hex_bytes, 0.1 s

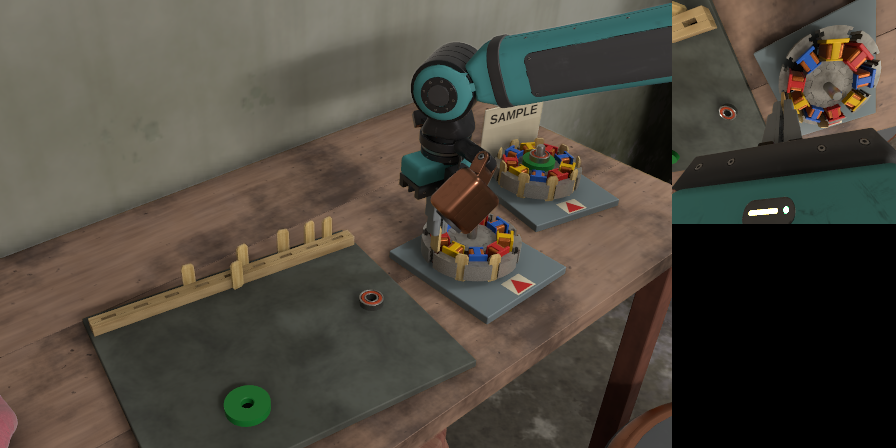R 149 616 882, 0 100 0, 87 0 49, 3. Camera 710, 0 57 82, 100 0 0

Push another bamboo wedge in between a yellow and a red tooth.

7FD7FF819800800800FFF
